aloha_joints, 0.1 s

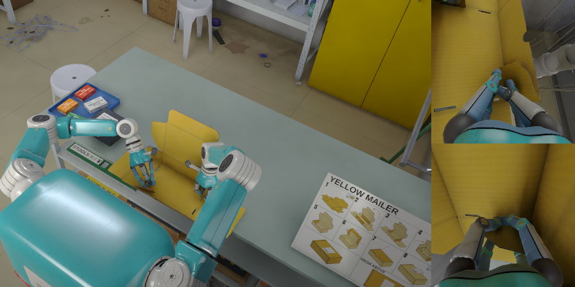R joints 116 23 -129 80 -37 54 -90, 472 -85 825, -14 -1 -99, 71 -69 -10, 1, tips 0 -6 122, 7 0 123, 0 8 122, -7 0 122. L joints 54 52 -53 105 -70 69 -82, 386 103 847, -28 -66 -70, -58 -46 67, 0, tips 0 -19 113, 14 0 130, 0 -23 131, -16 0 130. Torso joints 365. Base. Camera -315 -502 2072, 61 31 -73, 53 -84 9
[0.951, 0.905, -0.929, 1.829, -1.213, 1.196, -1.430, 0.00, 0.000, -0.019, 0.113, 0.014, 0.000, 0.130, 0.000, -0.023, 0.131, -0.016, 0.000, 0.130, 2.031, 0.408, -2.248, 1.397, -0.653, 0.941, -1.566, 0.01, 0.000, -0.006, 0.122, 0.007, 0.000, 0.123, 0.000, 0.008, 0.122, -0.007, 0.000, 0.122, 0.365, 0.000, 0.000, 0.000]

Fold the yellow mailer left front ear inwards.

[0.967, 0.930, -0.924, 1.823, -1.221, 1.205, -1.400, 0.00, 0.000, -0.022, 0.111, 0.016, 0.000, 0.130, 0.000, -0.019, 0.129, -0.018, 0.000, 0.131, 1.981, 0.390, -2.246, 1.353, -0.647, 0.959, -1.594, 0.00, 0.001, 0.020, 0.100, -0.032, 0.000, 0.082, 0.000, -0.028, 0.086, 0.030, 0.000, 0.084, 0.364, 0.000, 0.000, 0.000]
